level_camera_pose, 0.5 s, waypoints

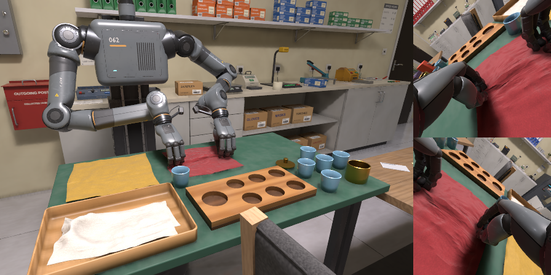R -101 365 777, 6 100 0, 46 -3 -89, 4, tips 17 38 122, 24 58 124, 6 60 124, -13 55 121. L 57 366 850, -3 100 -4, -36 2 93, 3, tips 18 -39 121, 25 -59 123, 6 -60 123, -14 -57 121. Base. Camera 381, 0 34 94, 100 -1 0
R475591444506600500546497411004t500500500i500500500m500500500r500500500 L514592462497600496464502593003t500500500i500500500m500500500r500500500 B500500500

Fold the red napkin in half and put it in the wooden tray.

R475589444506600501546498411008t500497501i500501501m500499501r500499500 L514592462497600497464502593001t500497500i500501499
